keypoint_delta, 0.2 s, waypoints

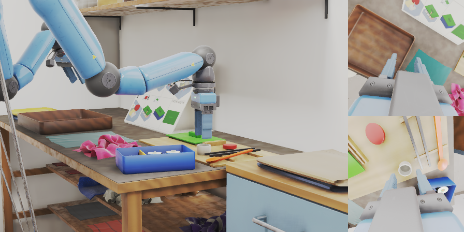R 86 270 1675, 0 100 0, 27 0 -96, 55. L -369 139 2178, 35 85 40, 75 0 -66, 50. Base. Camera 344, 0 13 99, 100 1 0

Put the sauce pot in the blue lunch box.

R499500501502500498502499498 L500500500
